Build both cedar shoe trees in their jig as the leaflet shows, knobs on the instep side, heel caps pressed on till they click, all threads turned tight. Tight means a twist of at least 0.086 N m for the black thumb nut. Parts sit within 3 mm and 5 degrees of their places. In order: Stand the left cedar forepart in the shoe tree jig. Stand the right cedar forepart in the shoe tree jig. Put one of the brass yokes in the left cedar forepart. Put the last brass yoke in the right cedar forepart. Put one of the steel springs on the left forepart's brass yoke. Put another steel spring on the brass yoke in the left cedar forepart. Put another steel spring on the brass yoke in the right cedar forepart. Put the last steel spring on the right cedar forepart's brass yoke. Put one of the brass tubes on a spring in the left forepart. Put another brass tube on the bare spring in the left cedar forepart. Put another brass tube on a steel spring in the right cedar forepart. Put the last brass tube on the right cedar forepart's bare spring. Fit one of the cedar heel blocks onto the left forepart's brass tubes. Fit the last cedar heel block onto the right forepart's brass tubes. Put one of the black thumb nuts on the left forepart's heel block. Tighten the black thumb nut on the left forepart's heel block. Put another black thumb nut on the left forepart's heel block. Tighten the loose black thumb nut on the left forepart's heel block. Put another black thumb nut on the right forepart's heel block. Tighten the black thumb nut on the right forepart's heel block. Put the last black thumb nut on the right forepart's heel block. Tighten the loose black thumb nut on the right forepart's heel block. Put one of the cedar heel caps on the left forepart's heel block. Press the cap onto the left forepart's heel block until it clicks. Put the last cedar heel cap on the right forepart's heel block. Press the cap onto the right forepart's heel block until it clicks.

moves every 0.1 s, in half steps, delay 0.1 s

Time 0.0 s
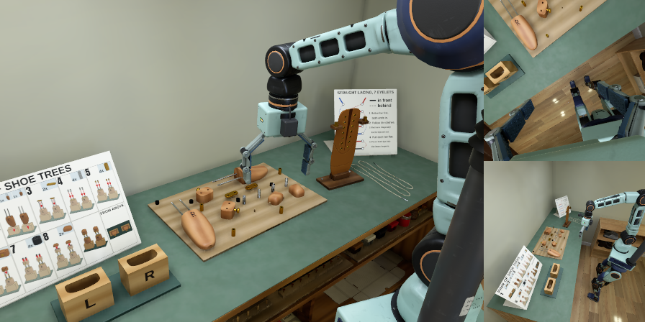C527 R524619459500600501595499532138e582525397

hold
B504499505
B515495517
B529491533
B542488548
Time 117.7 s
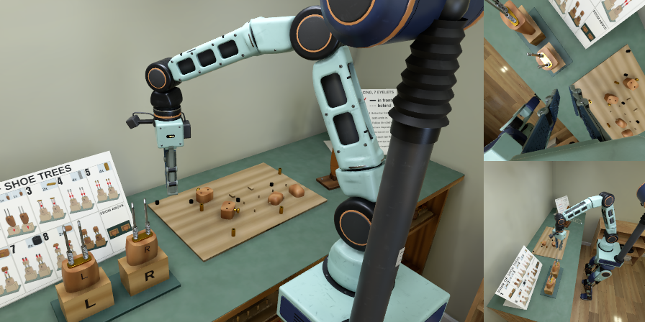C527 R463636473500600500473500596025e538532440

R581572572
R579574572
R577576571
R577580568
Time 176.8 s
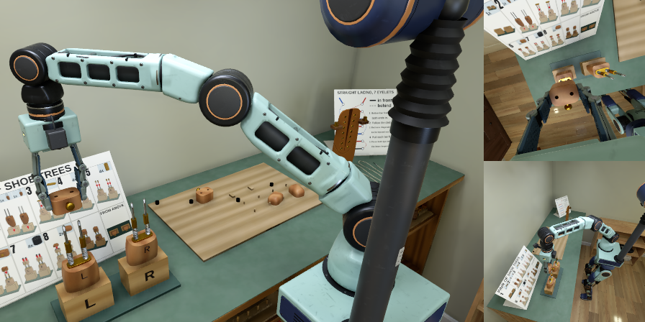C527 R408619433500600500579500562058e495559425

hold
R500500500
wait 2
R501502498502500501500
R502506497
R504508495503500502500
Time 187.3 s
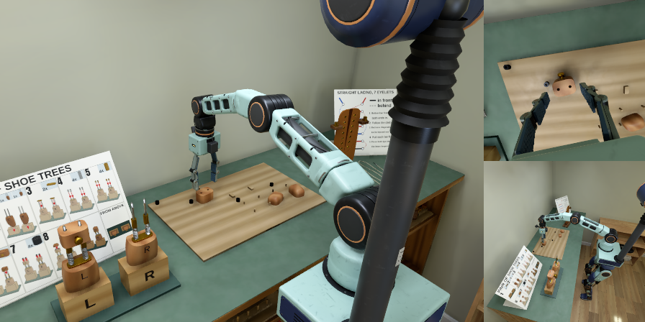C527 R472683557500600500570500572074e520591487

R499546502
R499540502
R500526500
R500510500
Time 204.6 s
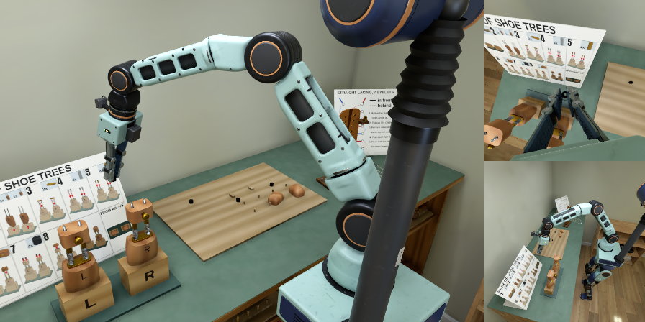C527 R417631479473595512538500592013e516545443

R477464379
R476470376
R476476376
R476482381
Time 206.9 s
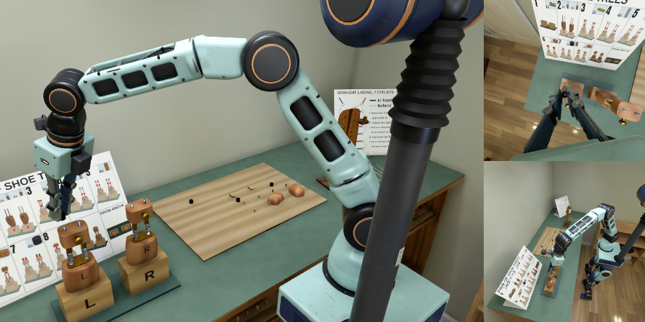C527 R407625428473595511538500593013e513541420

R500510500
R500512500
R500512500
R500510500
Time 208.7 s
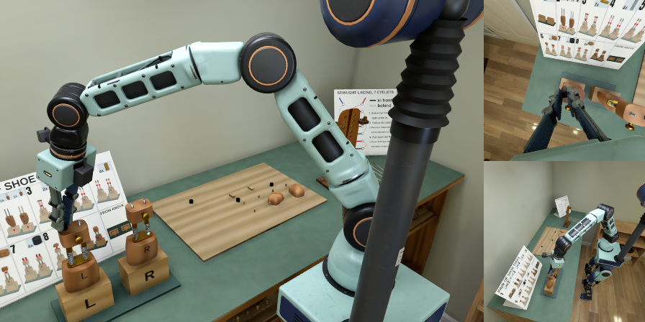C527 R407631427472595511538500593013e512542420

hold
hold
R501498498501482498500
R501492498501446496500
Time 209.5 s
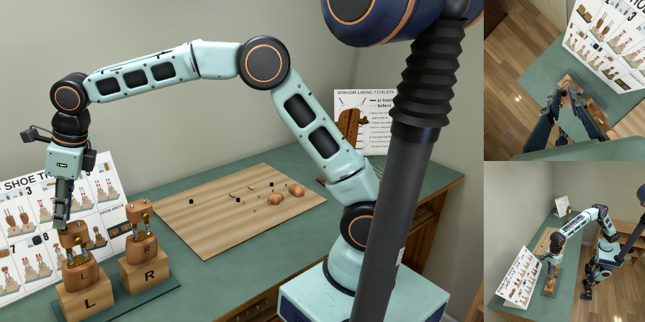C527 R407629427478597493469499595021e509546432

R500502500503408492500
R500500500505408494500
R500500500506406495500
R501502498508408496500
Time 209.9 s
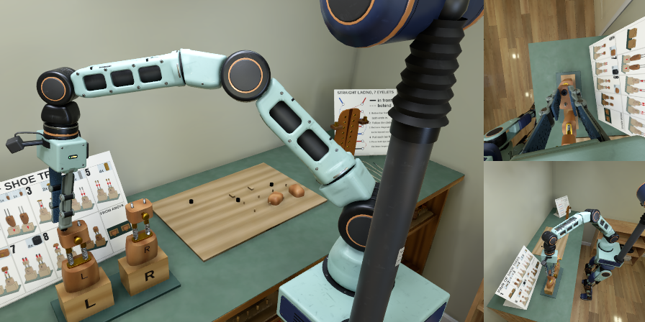C527 R407629428492599486415500553021e501556437

R500502500508408499500
R500502500508408499500
R500500500509410501500
R498502499509408501500
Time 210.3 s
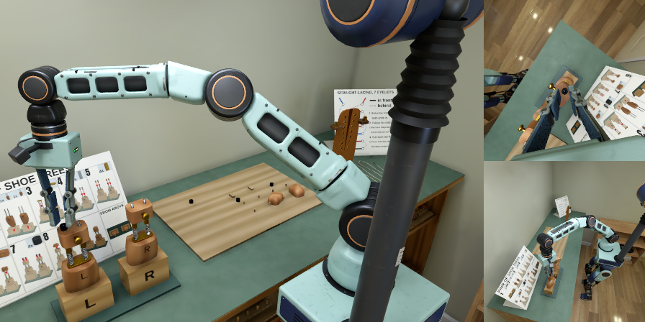C527 R407629427501600490401500486021e494564436

R500500500509408504500
R500502497508410506500
R502498501507408508500
R500500500505408506500
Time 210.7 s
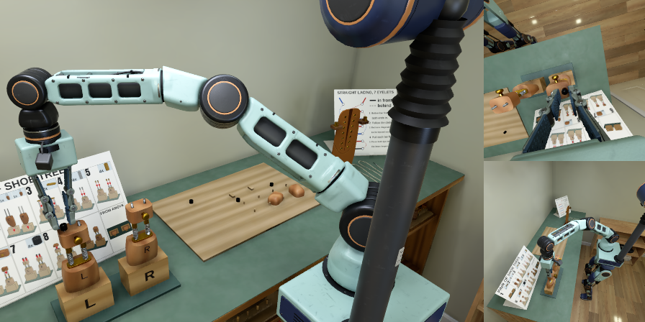C527 R407630427502600497427500431021e493565435

R500504500504426505500
R500510500502462504500
R500508500500492503491
R500504500500500500500
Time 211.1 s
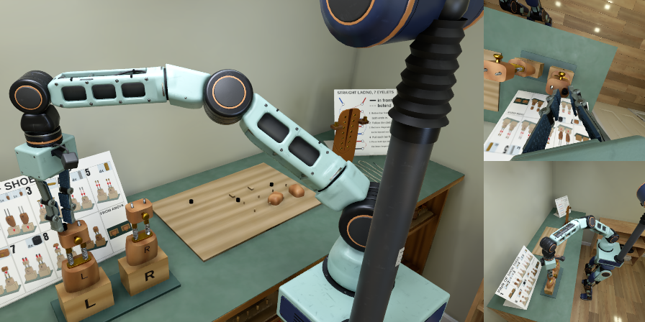C527 R407631427500600500463500407021e495564436

hold
hold
hold
hold
R499500502500548500500
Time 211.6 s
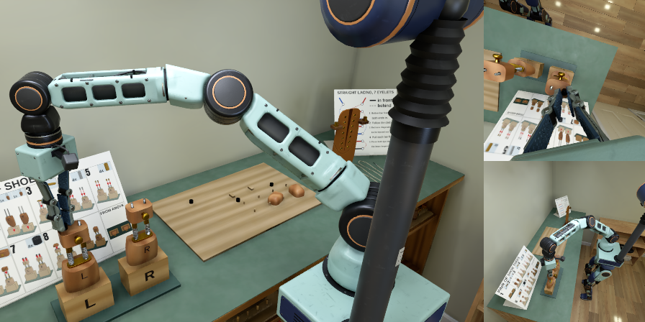C527 R407631427500600500462500407013e495564436

R499500502500594500500
R500502500500610500500
R500502500500612497500
R500502500500612497500
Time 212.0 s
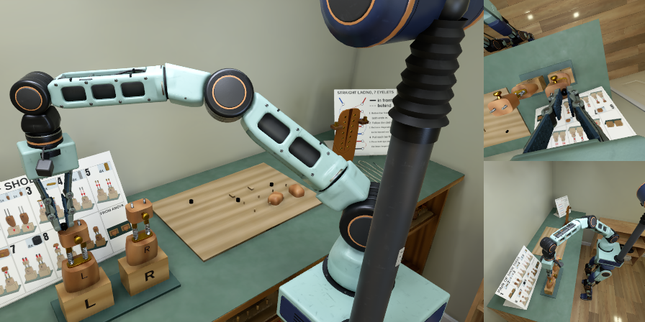C527 R407631427500600500408500460013e495562434

R500502500501610498500
R502502501500610500500
R499502502500612500500
R500502500501612498500
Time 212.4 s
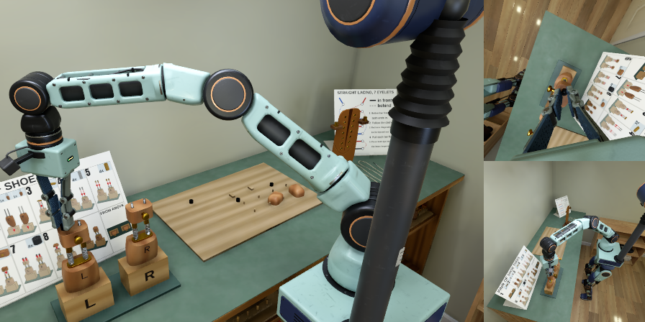C527 R407631428500600500409500542013e495560430

R500502500500612497500
R500502500500610500500
R500502503500612500500e500496493
R500502500500612497500
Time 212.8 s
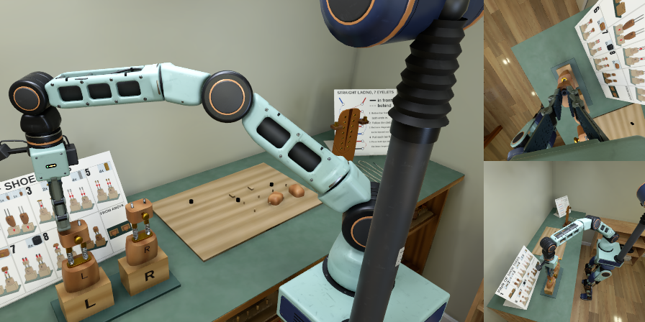C527 R407631427500600500471500596013e495559427

R500502500500610497500
R500502500501610498500
R500502500500612500500
R499502502500612500500
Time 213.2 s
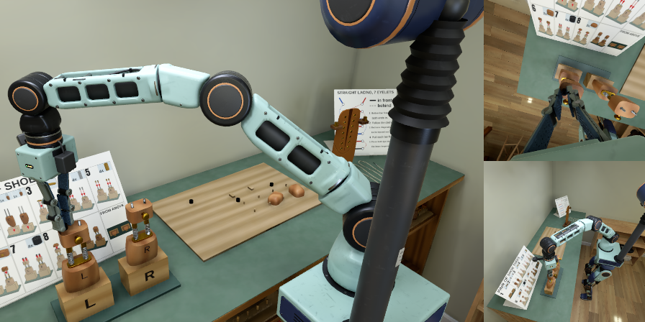C527 R407631427500600500553500585013e495559424

R499502502501610498500
R500502500501612498500
R500502500500614500500
R500502503500612500500
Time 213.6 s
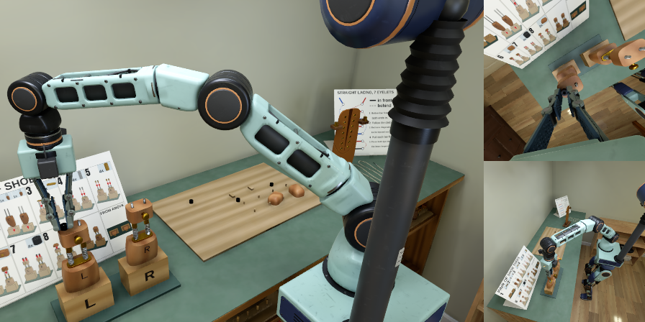C527 R407631427500600500599500517013e495559420

R500502500498610499500
R500502500501612498500
R500502500501612498500
R499502502500612500500
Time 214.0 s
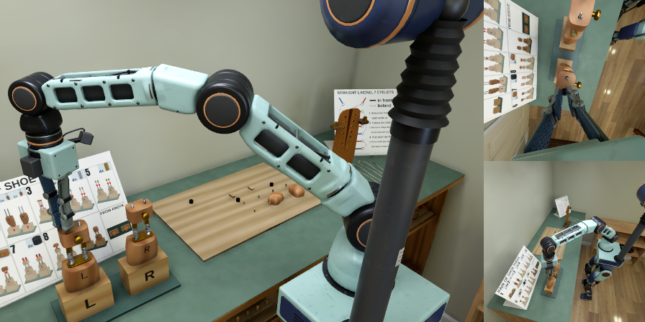C527 R407631427500600500584500446013e494559418

R499502502500602500507
R500502500501562498500
R500502500501522498500
hold
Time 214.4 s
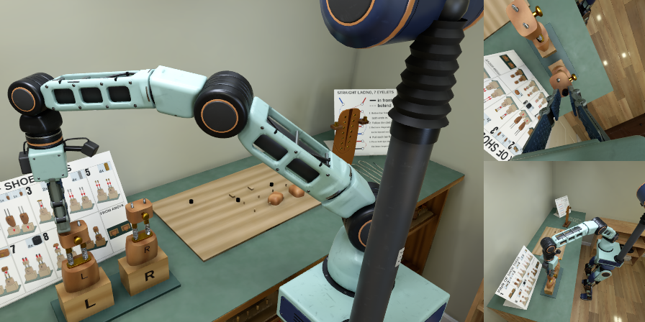C527 R407631427500600500539500408021e494559415

R500498500500492500500
R500500500499452502500
R500500500499410502500
R500500500500394500500
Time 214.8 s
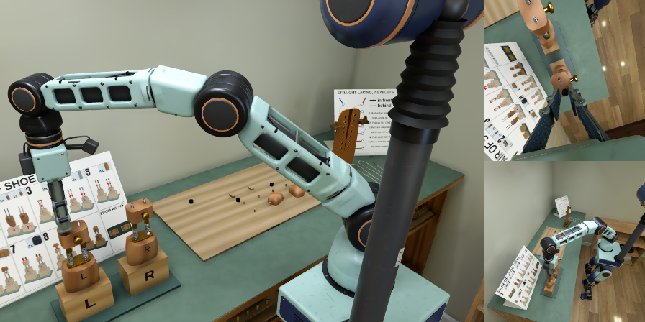C527 R407631428500600500568500427021e494559416

R500500500502390501500
R500500500500388503500
R500498500499388502500
R500498500500388500500
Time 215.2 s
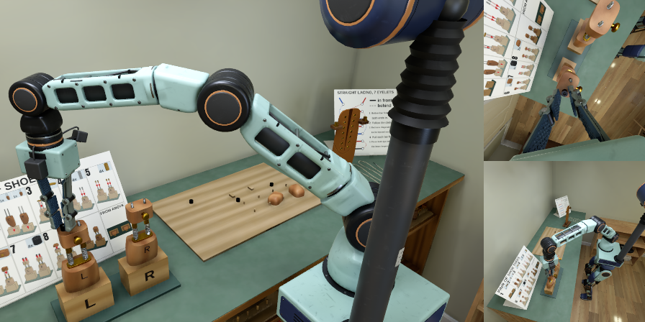C527 R407631427499600500600501491021e495558419

R498500499500388500500
R500500500500390500500
R502500501500388500500
R500500500500388500500
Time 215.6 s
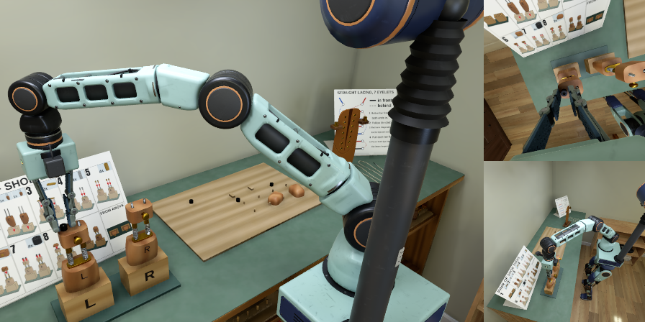C527 R407631428500600500565500576021e495559423

R500500500499388502500
R500502500499388502500
R500500500500390500500
R498500499502388501500
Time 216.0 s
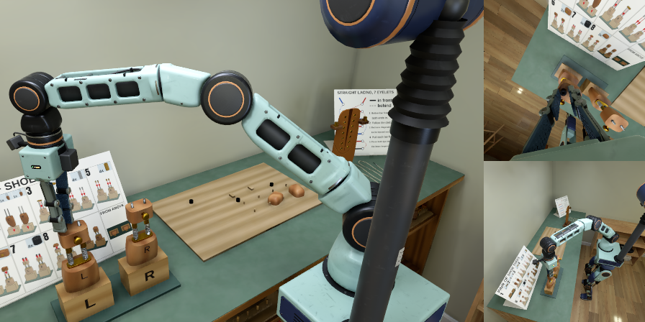C527 R407631428500600500486500599021e495560427

R498500499500388503500
R502500501499388502500
R502500501500390500500
R500500500500390500500
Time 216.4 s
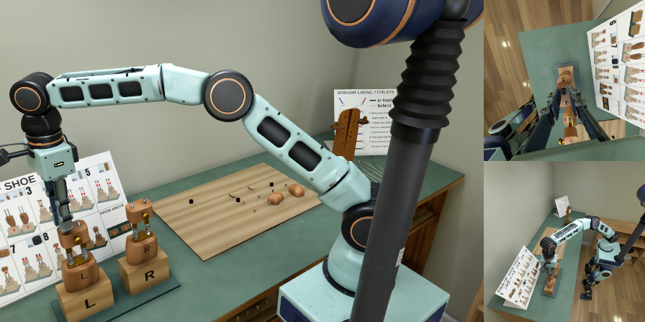C527 R407631428500600500423500563021e495560429

R500500497500388500500
R500500500502390501500
R500500500500390503500
R500500500499390502500
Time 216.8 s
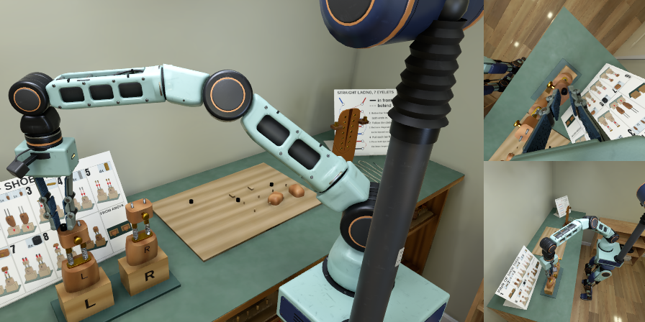C527 R407631427500600500403500475021e495562433

R500500500500388500500
R500500500500388500500e497512520
R500500500500396500491
R500500500500436500500
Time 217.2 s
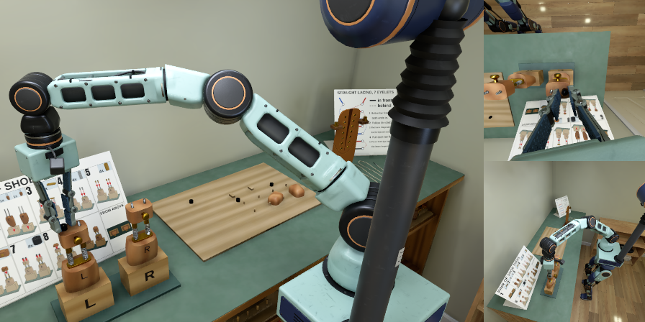C527 R407631428500600500453500411019e494564437

R500500500500478500500
hold
hold
R500500500500500500497
hold
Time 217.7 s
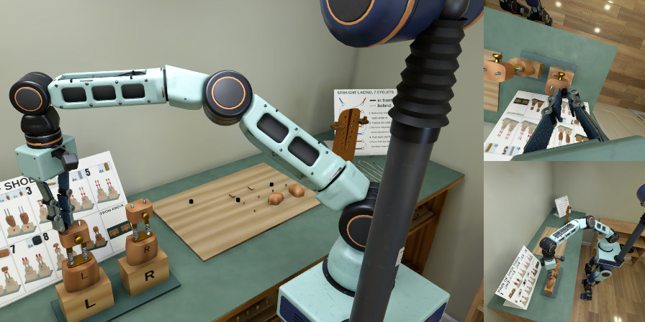C527 R407631428500600500463500407014e494564437

hold
R500500500500548500500
R500500500500596500500
R500500500500610500500
R500500500500610500500
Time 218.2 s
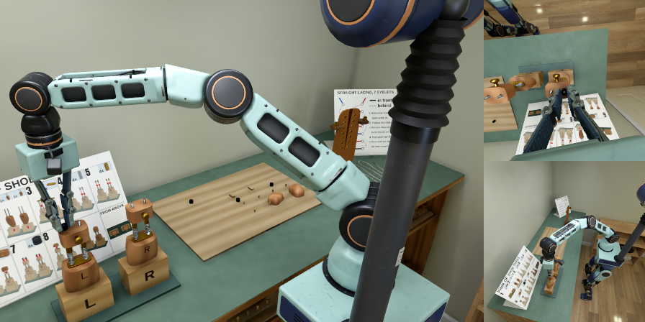C527 R407631428500600500419500441014e495563435

R500500500501612498500
R500500500501610498500
R500500500500610500500
R500500500500610500500
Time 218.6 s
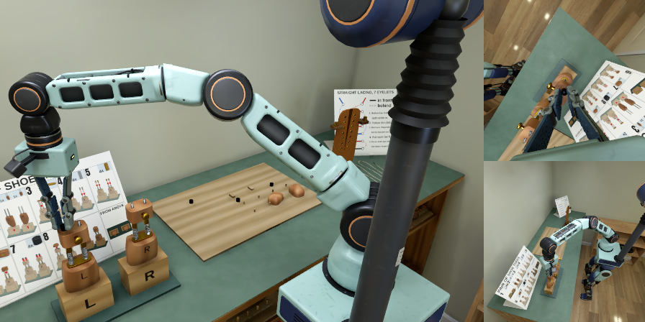C527 R407631427500600500402500522014e495561431

R500500500498610499500
R500502500498612499500
R500500500501612498500
R500502500501612498500
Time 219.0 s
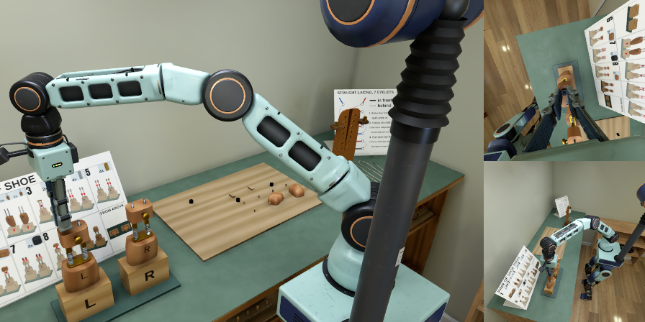C527 R407631427500600500443500582014e495560429

R500502500500610500500
R500502503498610499500
R499502502498610499500
R500502500501612498500
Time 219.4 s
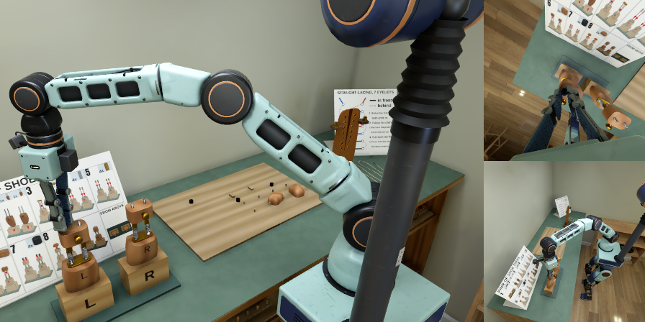C527 R407631427500600499534501594014e495559425

R500502500501610498500
R500502500500612500500
R499502502500612500500
R500502503500610497500
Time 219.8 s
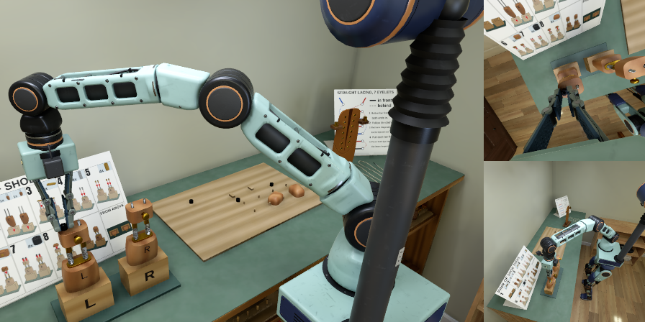C527 R407631427499600500588500547014e495558422

R500502500500610497500
R500502500500610500500
R500502500500612500500
R500502503501612498500
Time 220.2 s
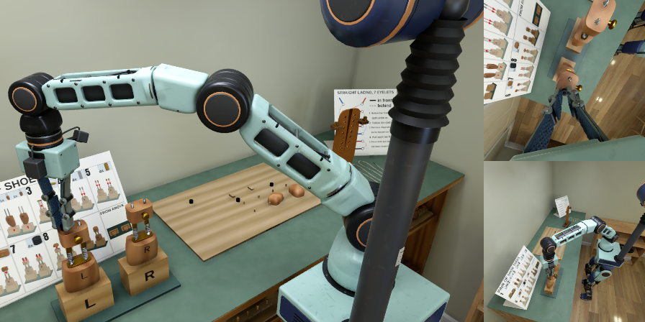C527 R407631427500600500589500455013e495558417

R499502502501610498500e497502490
R500502500501604498507
R502502501500566500500
R500502500
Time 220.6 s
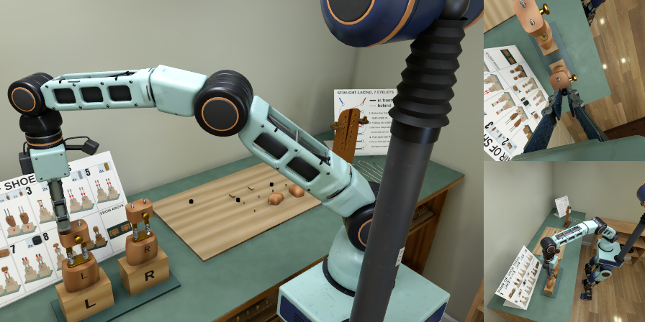C527 R407631427500600500542500409017e494559416

R500498500500502500500
R500498500500492500500
R500500500500454500500
R500500500500410500500
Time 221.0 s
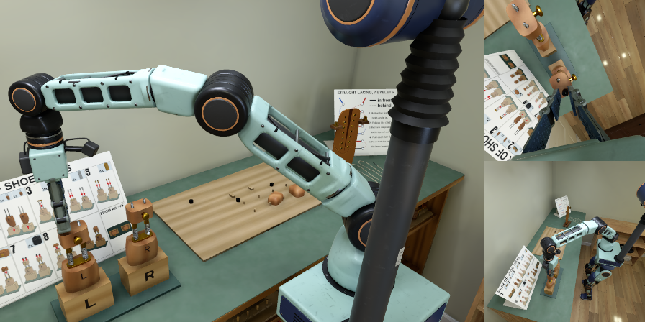C527 R407631427500600500545500411020e494558415

R500500500500392500500
R500500500499390502500
R500500500499388502500
R500500500502390501500
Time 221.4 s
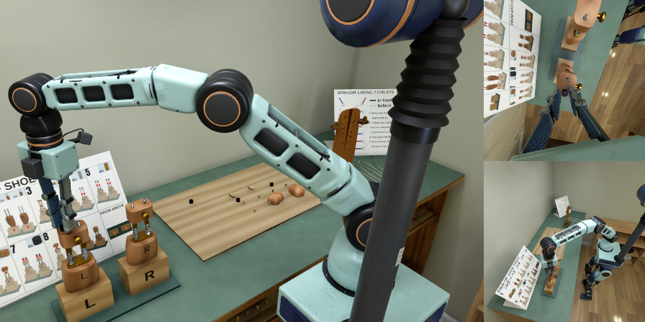C527 R407631428500600500596500471020e494558418

R498500499502388501500
R500500500499390502500
R502500501500390500500
R500498500500388500500
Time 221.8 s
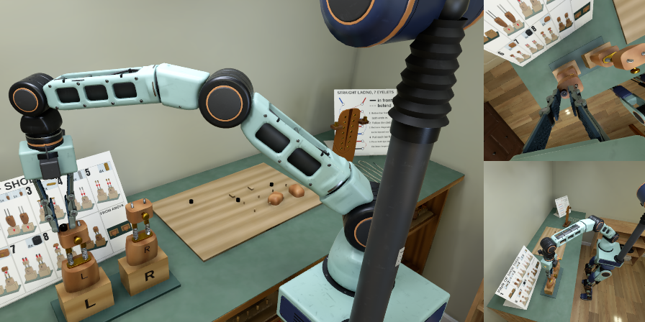C527 R407632428500600500579500561020e495558423

R500500497500388500500
R500500500500388500500
R500500500499390502500
R500500500499388502500
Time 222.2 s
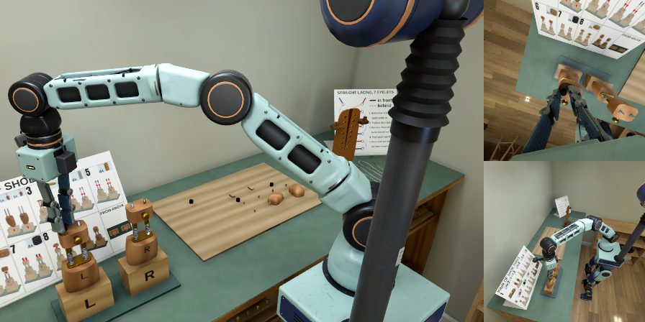C527 R407631427500600500507500600020e495559426

R500500500500390500500
R500500500500388500500
R498500499500388500500
R500500500500388503500
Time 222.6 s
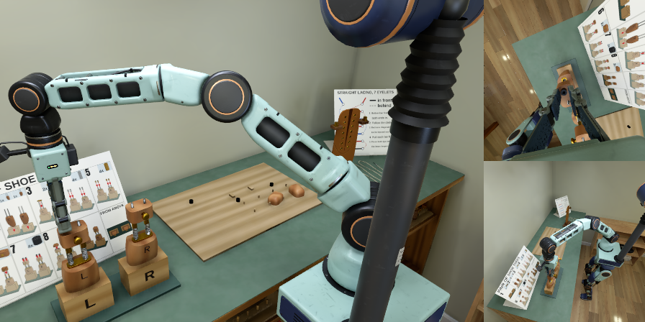C527 R407631427501600500430500571020e495561429

R500500500500390503500
R502500501500388500500
R500500500500388500500
R498502499500390500500
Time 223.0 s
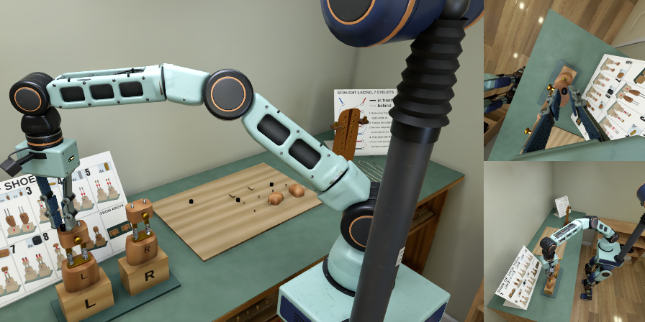C527 R407632427500600500400500495020e495562432

R500500500500388503500
R500500500499388502500
R500498500500388500500
R500500500500398500491
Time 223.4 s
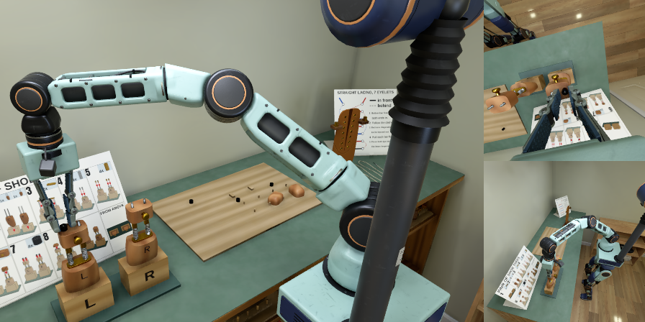C527 R407631428500600500429500429020e495563435

R500500500500434500500
hold
hold
hold
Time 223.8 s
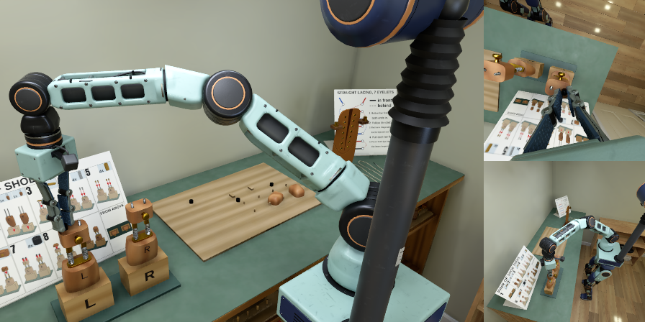C527 R407631428501600500462500407014e494564436

R500500500500500500497
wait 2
R500500500500548500500
R500500500500594500500
R500500500500610500500
R500500500500612500500e501494491
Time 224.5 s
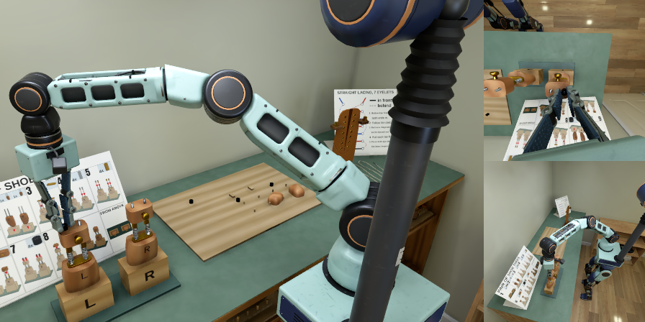C527 R407631428500600500433500426014e495563435

R500500500501612498500
R500500500501610498500
R500502500500612500500
R500502500500610500500
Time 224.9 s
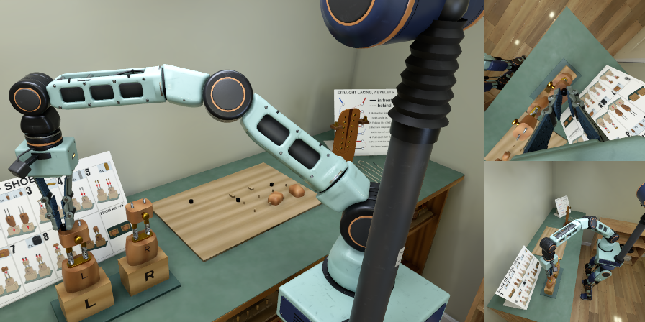C527 R407631427500600500401500512014e495561432

R502500501498610499500
R500502500500612497500
R500502500501610498500
R500502500500610500500
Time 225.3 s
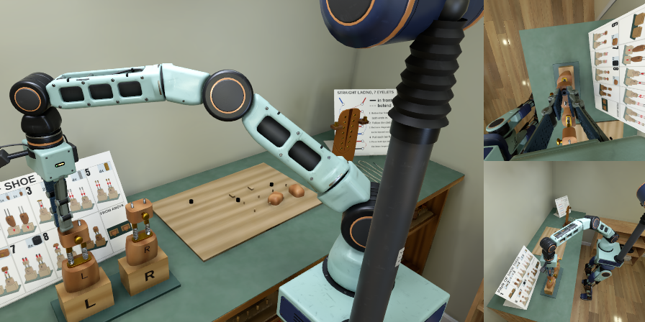C527 R407631427500600500442500582014e495560428

R500502500500612500500
R499502502500612497500
R499502502500610497500
R500502500500612500500
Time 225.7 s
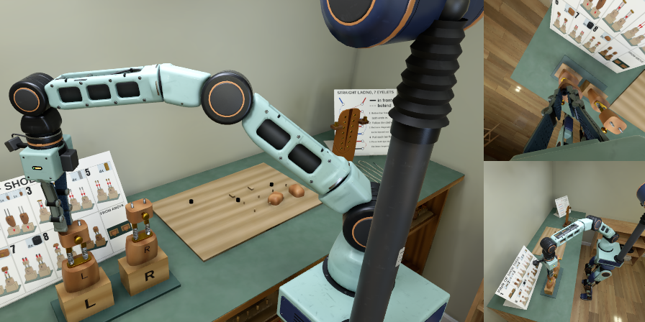C527 R407631427500600500523500597014e495560425

R502502501500612500500
R500502500501610498500
R499502502501610498500
R499502502500610500500
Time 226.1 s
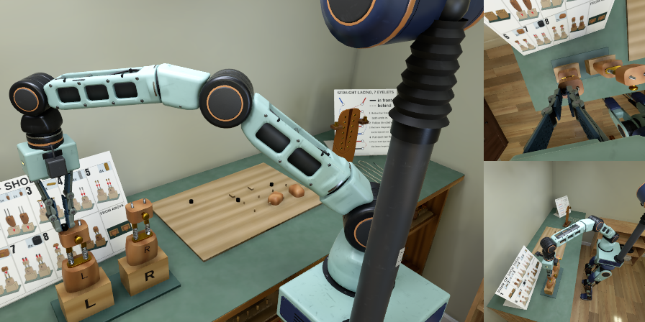C527 R407631427500600500588500547013e495559421

R500502500500612500500
R500502500500610497500
R500502500500610497500
R499502502500610500500
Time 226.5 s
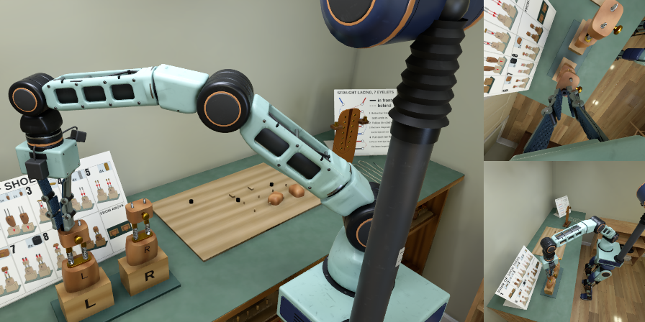C527 R407632427500600500594500465013e494559418

R500502500500612500500
R500502500501604498507
R500502500501564498500
hold
